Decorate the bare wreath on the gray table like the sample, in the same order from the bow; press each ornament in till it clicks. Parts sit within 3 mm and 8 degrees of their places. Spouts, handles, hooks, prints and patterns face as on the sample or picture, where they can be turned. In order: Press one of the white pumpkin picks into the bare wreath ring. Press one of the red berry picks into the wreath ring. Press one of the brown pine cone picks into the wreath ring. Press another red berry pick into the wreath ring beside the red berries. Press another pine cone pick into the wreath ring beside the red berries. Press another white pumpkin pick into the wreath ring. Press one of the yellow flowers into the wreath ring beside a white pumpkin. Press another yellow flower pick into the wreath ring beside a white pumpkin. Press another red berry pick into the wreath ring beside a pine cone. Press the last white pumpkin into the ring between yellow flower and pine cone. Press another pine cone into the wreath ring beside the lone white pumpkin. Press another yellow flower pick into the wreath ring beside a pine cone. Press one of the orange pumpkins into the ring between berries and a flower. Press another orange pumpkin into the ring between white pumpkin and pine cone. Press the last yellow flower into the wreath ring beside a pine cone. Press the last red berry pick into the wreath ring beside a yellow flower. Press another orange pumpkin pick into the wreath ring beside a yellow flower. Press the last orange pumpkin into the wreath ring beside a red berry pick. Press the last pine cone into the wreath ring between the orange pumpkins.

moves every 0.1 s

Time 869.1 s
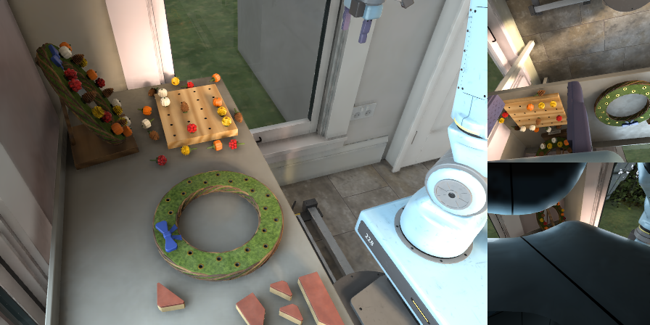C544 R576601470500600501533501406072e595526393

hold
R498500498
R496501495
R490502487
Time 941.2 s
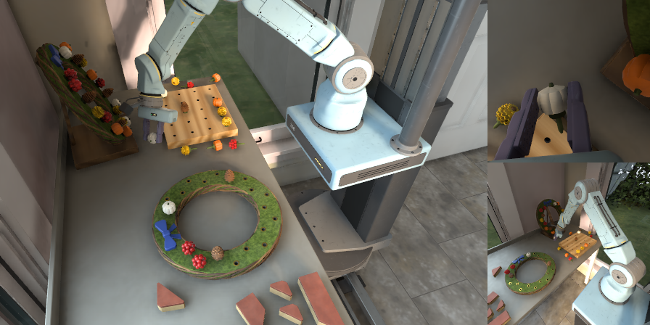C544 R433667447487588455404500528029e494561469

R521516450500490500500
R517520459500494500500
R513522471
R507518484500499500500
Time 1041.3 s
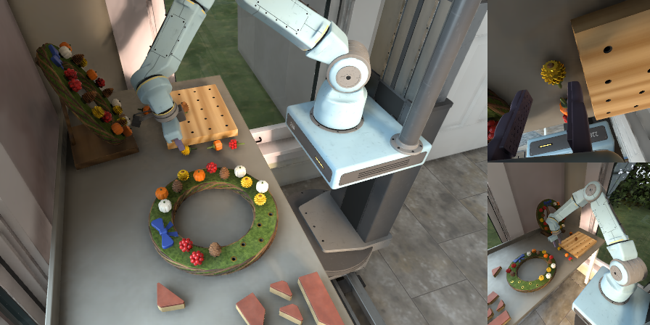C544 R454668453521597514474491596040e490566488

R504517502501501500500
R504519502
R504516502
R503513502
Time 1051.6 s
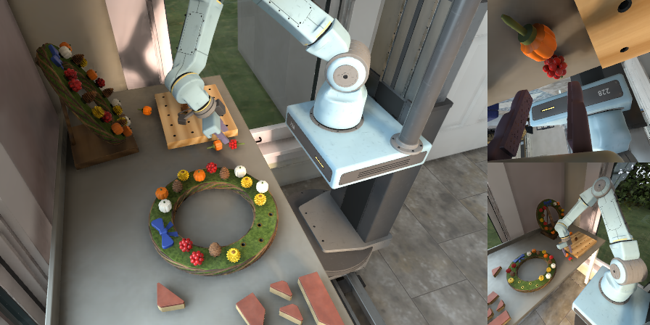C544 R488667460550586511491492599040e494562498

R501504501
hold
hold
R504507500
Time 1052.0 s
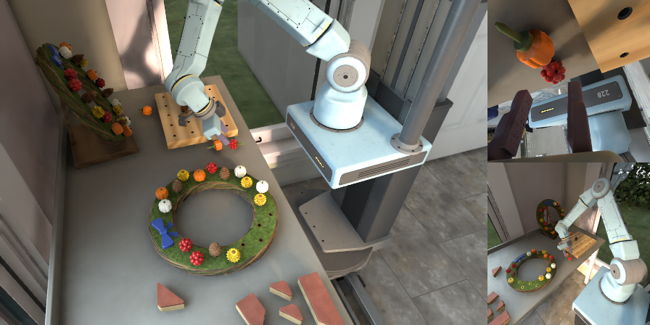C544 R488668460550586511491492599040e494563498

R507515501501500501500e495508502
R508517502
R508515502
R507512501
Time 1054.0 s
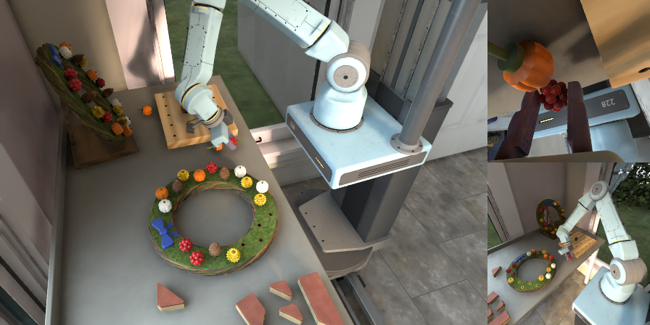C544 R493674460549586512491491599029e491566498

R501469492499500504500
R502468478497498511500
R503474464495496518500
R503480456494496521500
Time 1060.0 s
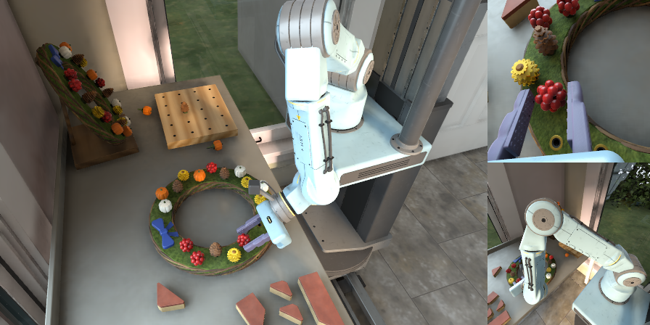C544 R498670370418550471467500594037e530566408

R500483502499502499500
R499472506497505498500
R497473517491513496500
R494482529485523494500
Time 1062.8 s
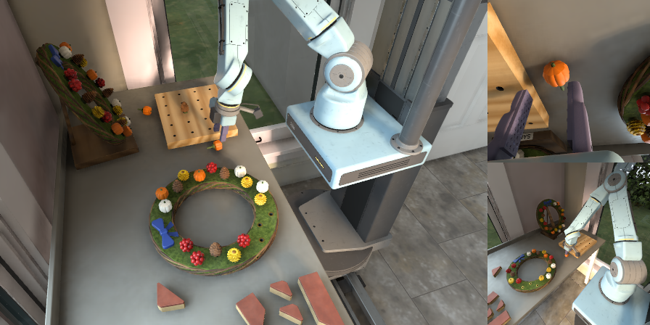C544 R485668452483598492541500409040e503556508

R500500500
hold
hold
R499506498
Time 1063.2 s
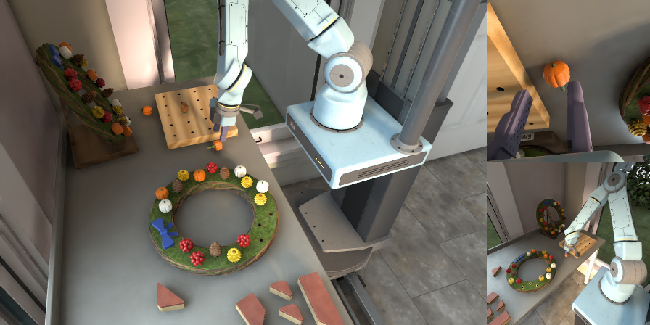C544 R485669452483598492541500409040e503556507

R498514496501500499500
R497518496
R497517497
R497513499
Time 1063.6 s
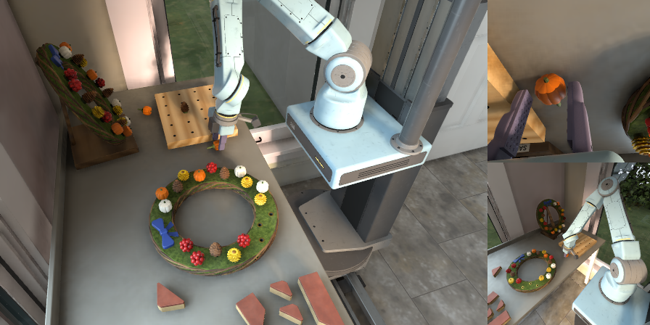C544 R484676451484598493541500409040e497562505

R498511499
R498507500
R499503502
hold
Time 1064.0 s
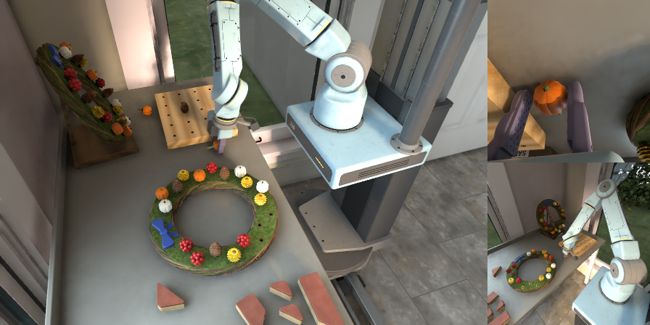C544 R483678451484598493541500409040e495565505

R500500501
R499500500500500500460
hold
hold
hold
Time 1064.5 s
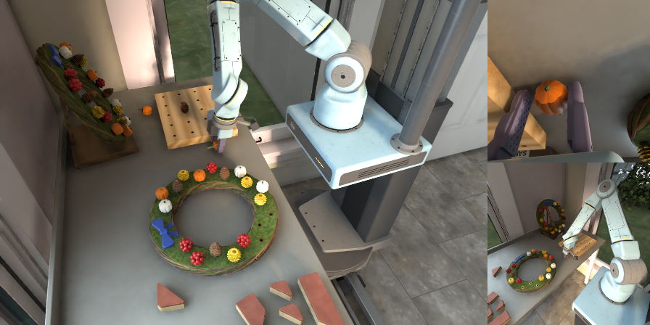C544 R483678451484598493541500409040e495565506

hold
hold
hold
hold
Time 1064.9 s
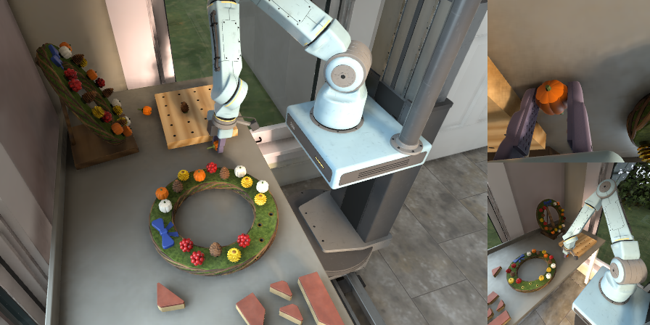C544 R483678451484598493541500409030e495565506

hold
hold
hold
hold
R500496500
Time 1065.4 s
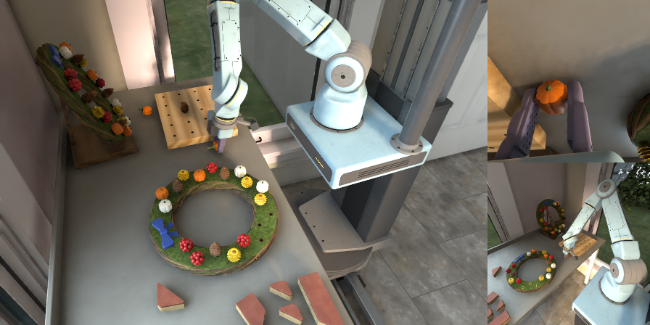C544 R483678451484598493541500409029e495565506

R501490500
R502478498502498500500
R504467495505495499500e522470489
R510467486513488499500e518471471
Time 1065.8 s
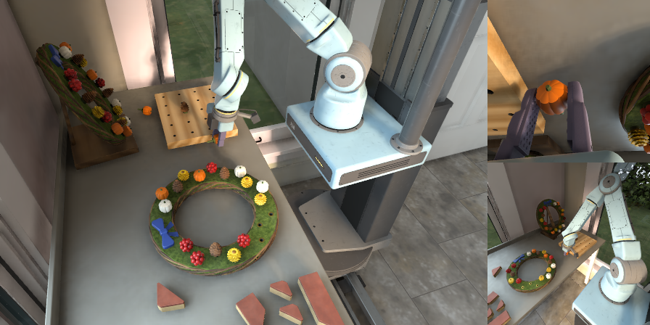C544 R484670450484599496544503410029e501556503

R515473479521482499500
R517480475524479498500
R518483475525478498500
R518487475525478498500
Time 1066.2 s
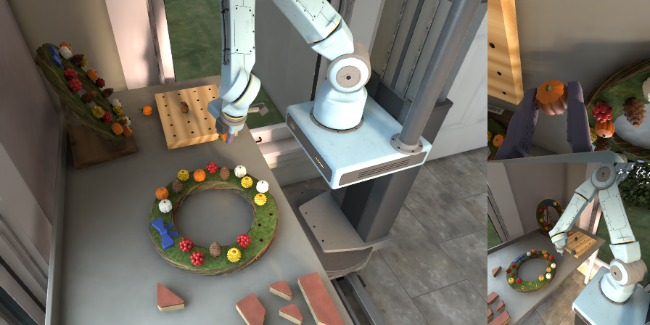C544 R490661442484597520565526429029e505549480

R517489475525478499500
R516490475525479499500e504506442
R516491474525478499500e506509442
R516493474525478499500e511510443
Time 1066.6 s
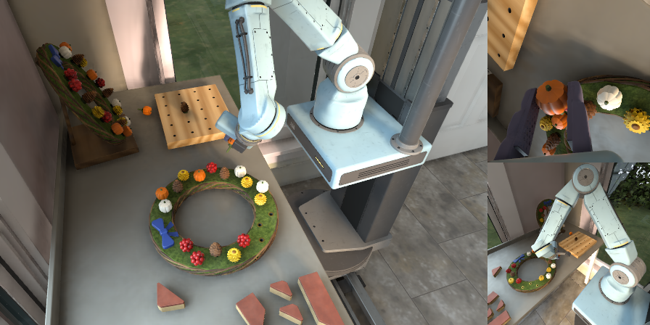C544 R498655429473582551585545473029e507550455

R516493474525478499500
R516494473525478499500
R516495472525478499500
R516496472524478499500
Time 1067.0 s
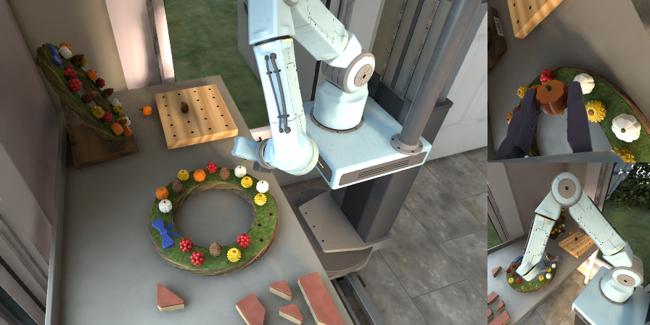C544 R504653418454560566587545520029e515556430

R516497471525478498500
R515499471524479499500
R515502471524478499500
R516505470525478499500e536520460
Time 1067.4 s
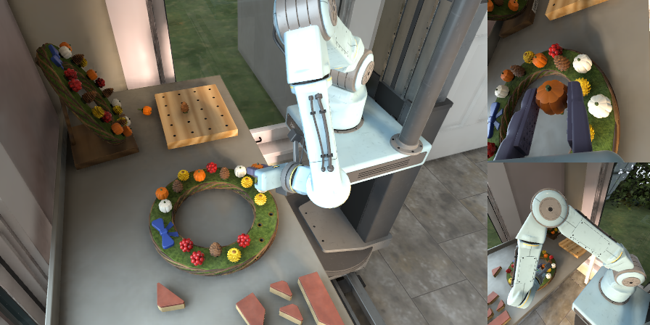C544 R511652405433537565574528561029e530563410

R516508470525478499500
R513515474521481498500
R511519479517485499500
R506518487510491499500
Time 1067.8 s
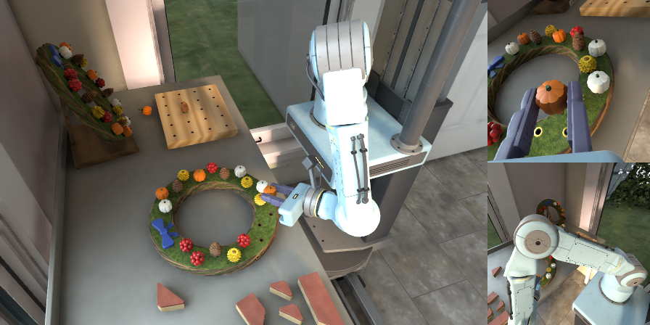C544 R517658394417519552554503584029e545573396

R503512494504496500500
R500505500
R500502500
hold
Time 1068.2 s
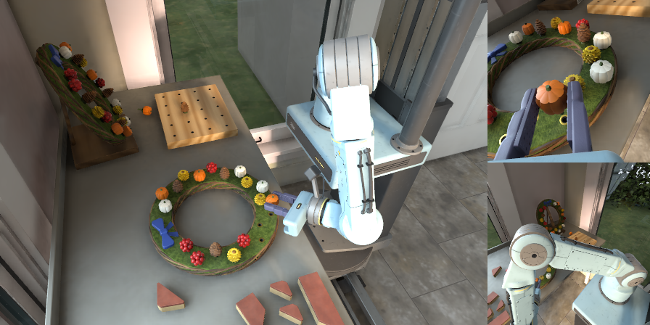C544 R518661392415517550551500586029e546577393

hold
hold
R500502500
R501504499
R501505499
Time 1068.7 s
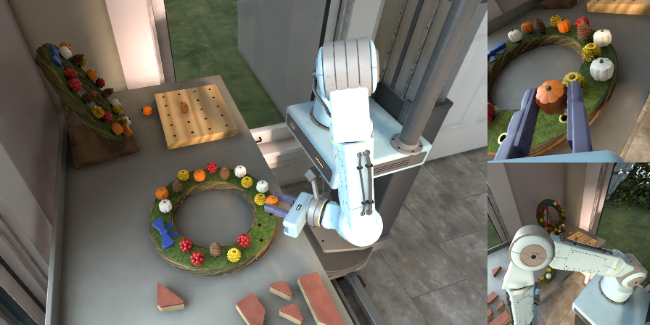C544 R518663392415517550551500586029e546578393

R501505499
R500506500
R500506500
R499506500
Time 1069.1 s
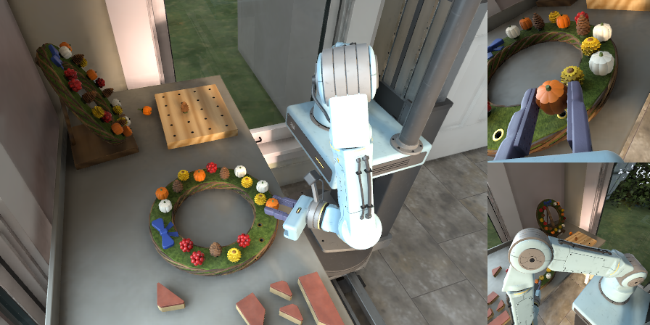C544 R518665392415517550551500586029e546580391

R500505500
R500505500
R500506500
R500506500
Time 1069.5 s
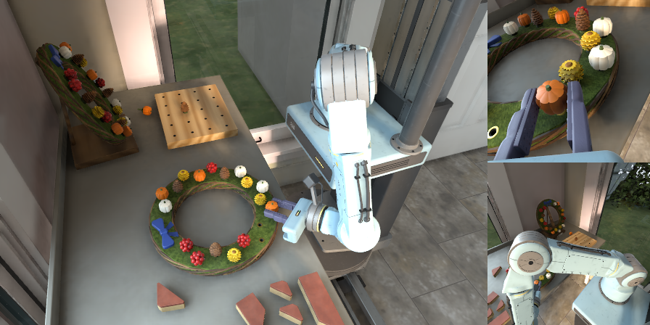C544 R518668392415517550551500586029e546582391

R500506500
R500505500e495505499
R500506500
R500506500
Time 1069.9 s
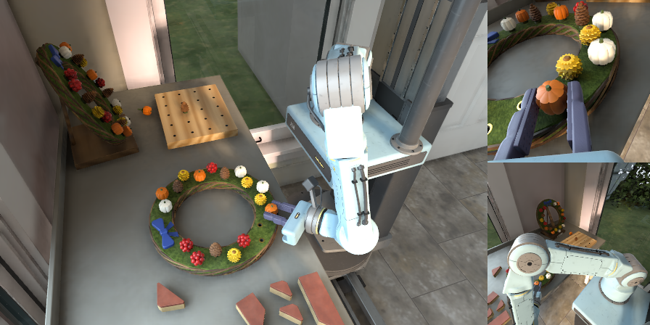C544 R518670392415517550551500586029e544584390

R501506500
R500508500
R500500500500500500500
R500500500501500498500
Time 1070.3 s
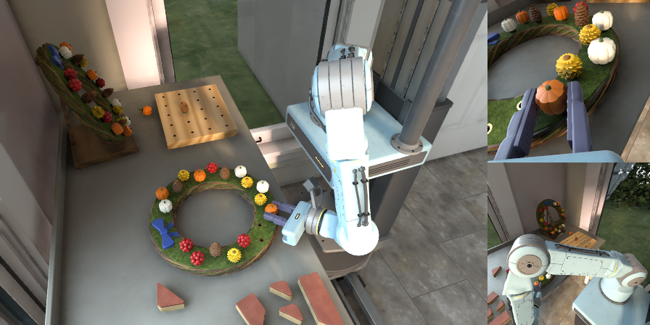C544 R518670392415516550551500586030e545585389

hold
hold
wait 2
R500500500500500499510
R501500500500500499507
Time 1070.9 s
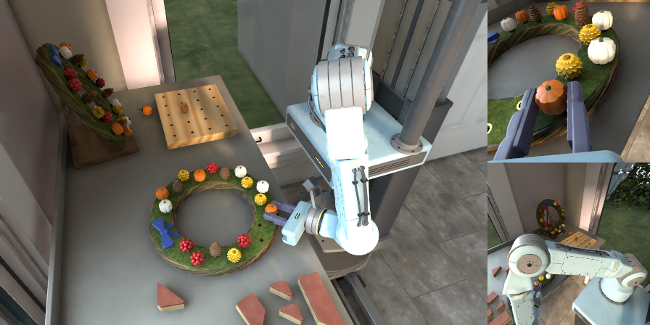C544 R518670392415517550551500586033e545585390

hold
hold
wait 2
R501499501
R501496502
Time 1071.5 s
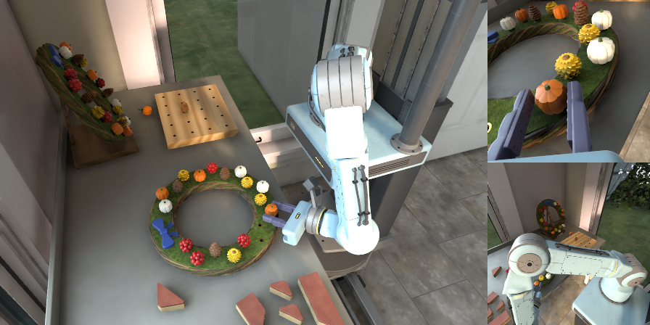C544 R518670392415517550551500586037e545584390

R500492501500500500503
R498482502499501500500
R496471505498502501500
R487470516491507504500e486472520
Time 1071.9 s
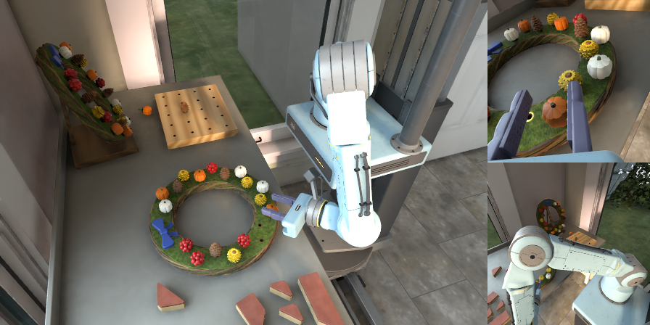C544 R517662393416518551552501585040e545577393

R476475529484514507500e468474528
R468483537480518508500
R467489539478519509500
R467493538478519509500
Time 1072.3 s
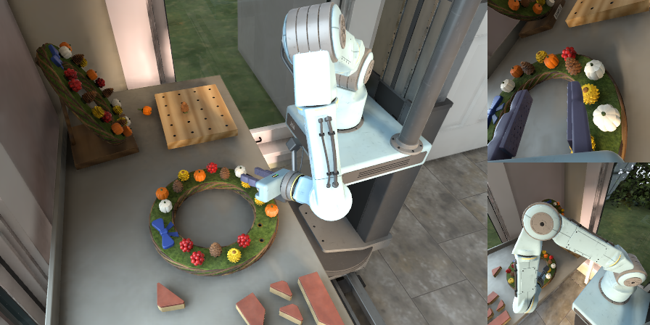C544 R505654408427525564568530566040e530567407

R466495539477519509500
R467497538478519509500e462486544
R467498538478519509500e464487548
R466499538478519509500e469487551
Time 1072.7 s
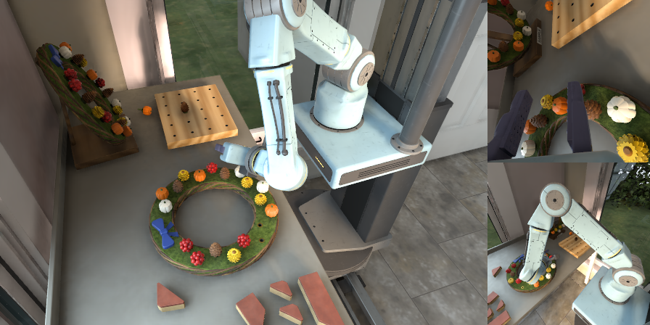C544 R491652425443539572577557529040e514560426

R467499537478519509500
R466500537477519509500
R467502536478519509500
R466502536478519509500e485492555
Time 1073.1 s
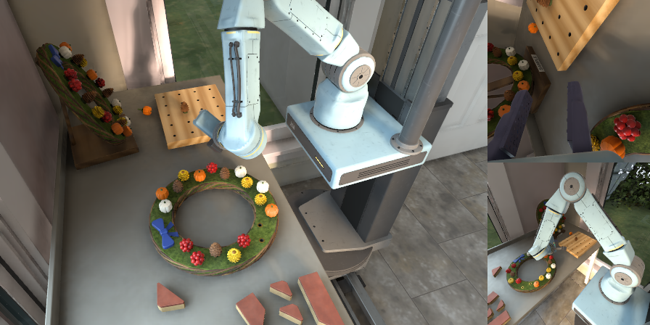C544 R476652441458557571570570486040e505555449

R466502536478519509500e487493556
R466503536477519509500e491494555
R466504534478518509500e494497553
R465505535478518509500
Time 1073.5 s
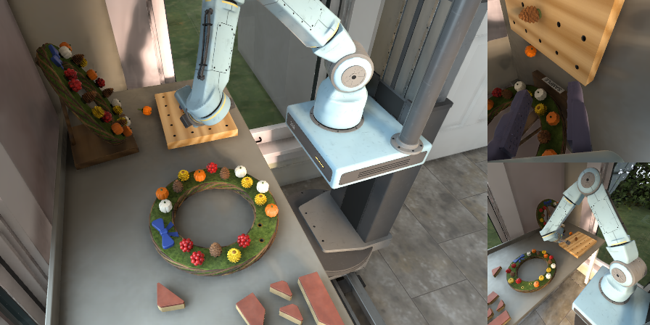C544 R461654456468574559550566444040e500553473

R465505535478519509500
R465506535478519509500
R465507534478518509500e499509551
R464508534478519510500e499514552
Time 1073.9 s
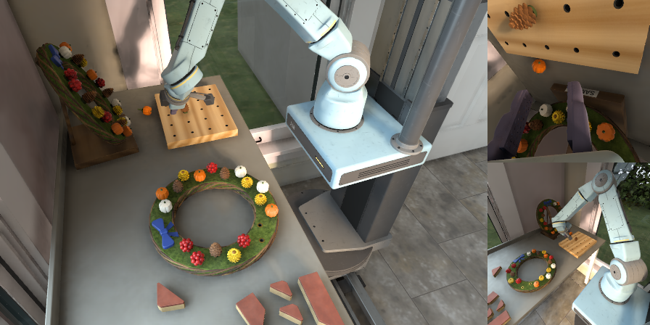C544 R446656472471587541521547414040e500555495

R465509534478519509500e499517549
R464511533478518509500e499521547
R464513533479518509500e498525546
R467517529481516508500
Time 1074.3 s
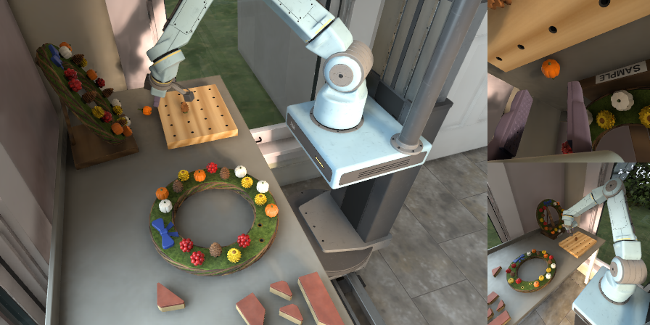C544 R430661487468592520489517402040e499564516

R473520524485512507500
R482519515490508504500
R491513506496503502500
R497507501499501501500
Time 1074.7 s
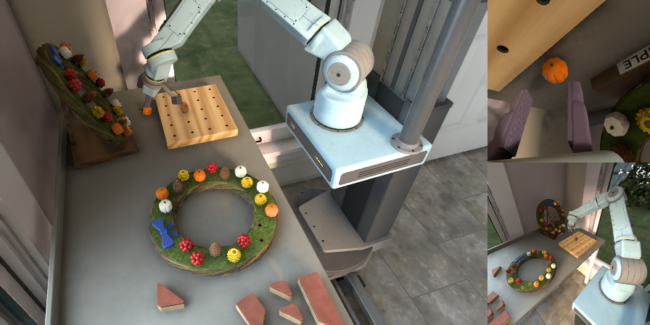C544 R422668494463592510476500403040e497574525

hold
hold
R497508500500499499500
R493516501
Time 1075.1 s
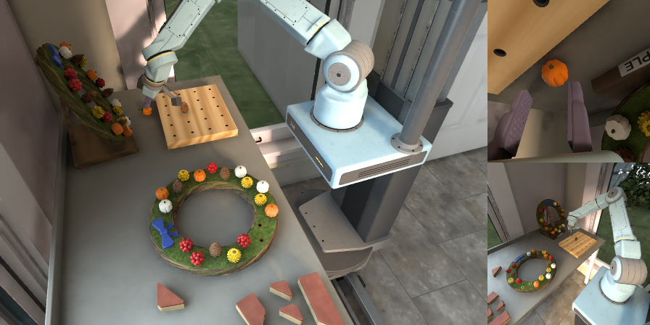C544 R422670494463593510476500403040e496575525

R492519501
R493516501
R495513501
R496510501
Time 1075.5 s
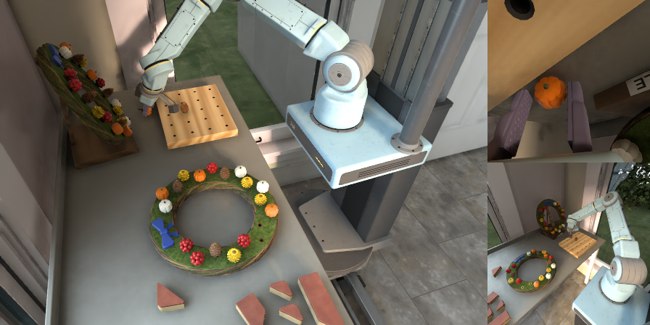C544 R418677495464593509476500403040e493581524

R499505502
R500502502
R500500502
R500500501500500500460
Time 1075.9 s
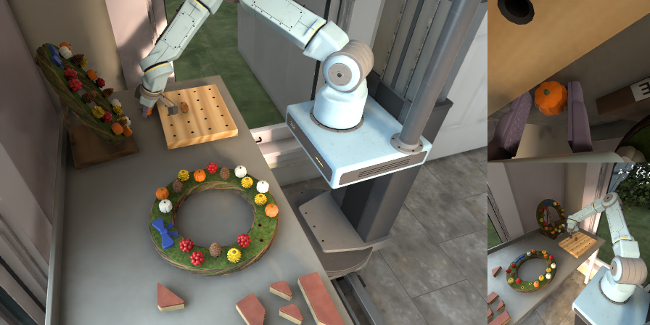C544 R418679495464593509476500403040e492582524

hold
hold
hold
hold
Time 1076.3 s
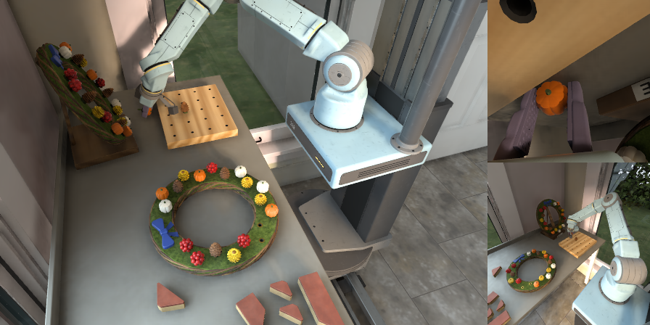C544 R418679496464593509476500403030e492582524

hold
hold
hold
R500496500
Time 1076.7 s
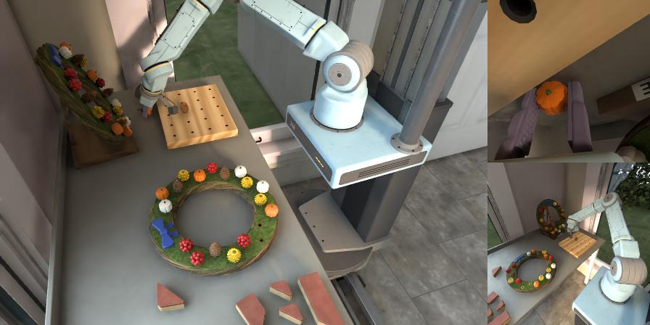C544 R418679496464593509476500403029e492582524

R501491499e504497503
R503481497501498499500
R507474492504495499500
R517475480510489497500
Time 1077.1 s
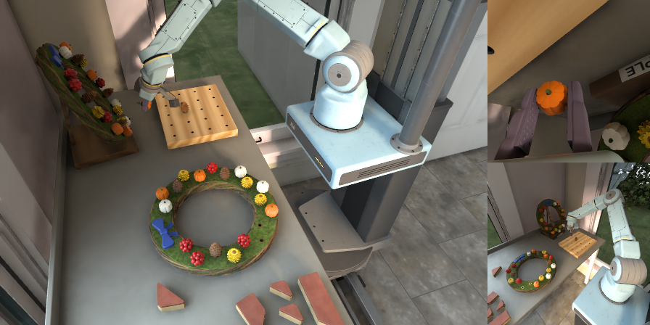C544 R420670493464593511481505402029e495577524

R526482468516484495500
R531487462520481494500e499473458
R532490461520479494500
R532492463520480494500
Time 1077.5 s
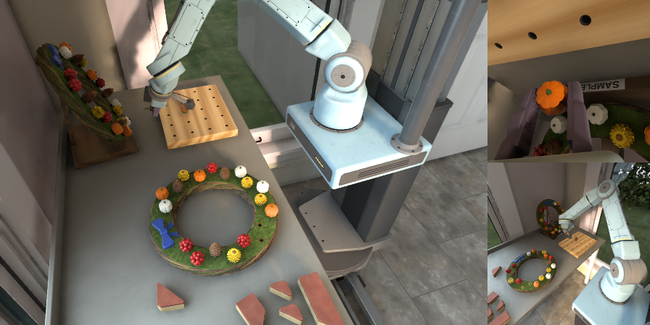C544 R434664477466590527512533406029e495565507

R532492461520480494500
R531492461520480494500e500487454
R530493462519480493500
R530494462519480493500
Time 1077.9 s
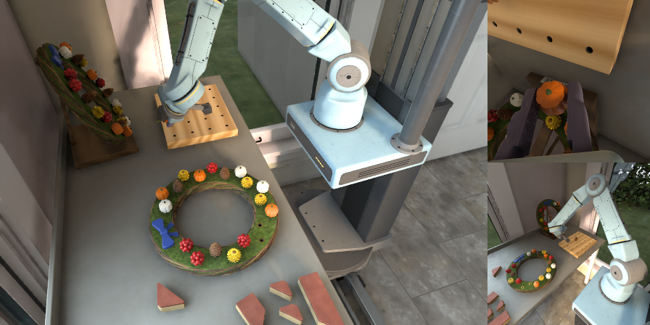C544 R447661460464583543542555428029e495558486

R531494462520480494500
R531494461520480494500
R530495461519480494500e508499451
R530495460520480494500e509502452
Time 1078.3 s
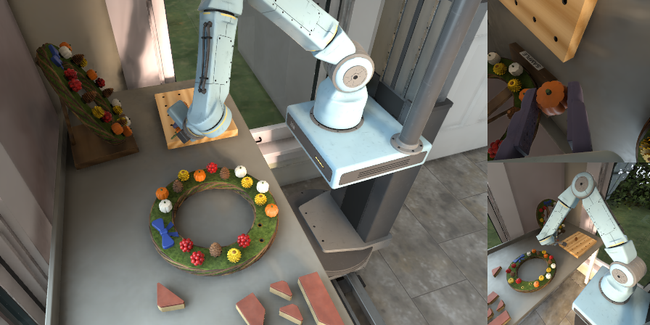C544 R460659443456572553565567464029e498556464

R530495461520480494500
R531496460520479494500
R531496459520479494500
R530497460519480494500
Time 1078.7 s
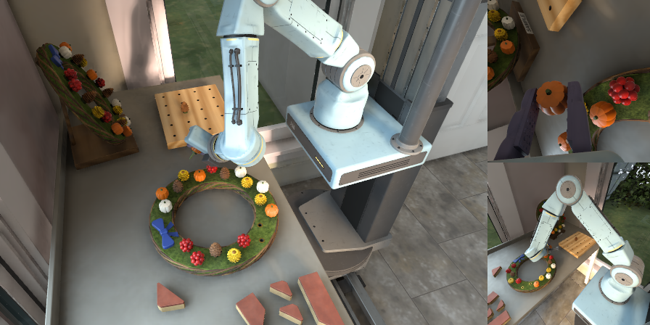C544 R472657427445561557575566502029e505558443

R529497460519481494500e520507457
R530497459519480494500e522509458
R530498458520479494500e526509458
R530499459520480494500e529509461
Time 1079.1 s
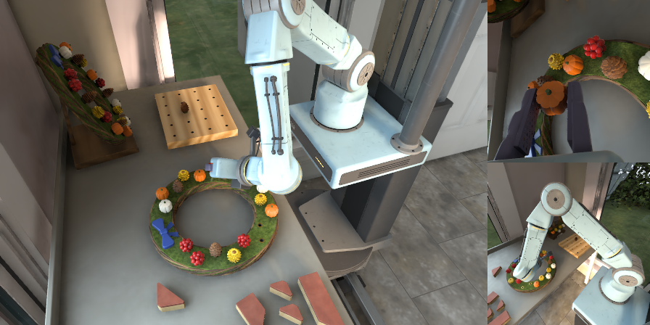C544 R487656407432549554573550547029e515561424

R531500459520480494500e531509463
R531500458519480494500e532509466
R530501458519479494500e533509468
R529504459519479494500e532511471
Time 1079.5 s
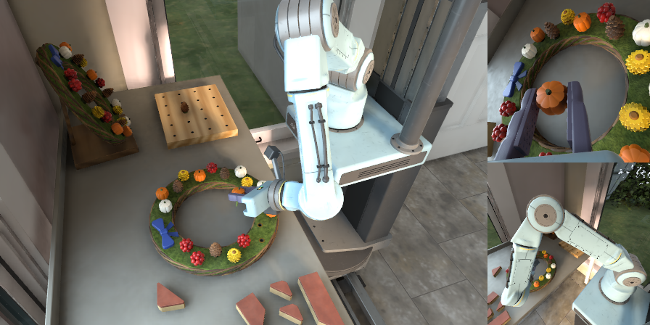C544 R498656391422542546559528575029e529565409

R530506459519480494500e532513473
R526508465516483495500e526514478
R520510472513487496500
R511510483508492498500
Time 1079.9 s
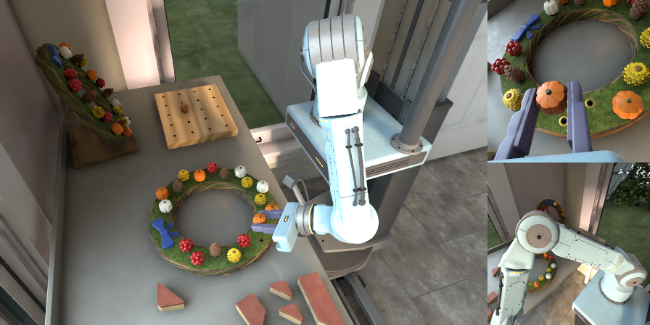C544 R510660374414537534537501593029e541570399

R505508492504496499500
R501504499
hold
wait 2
R500501500
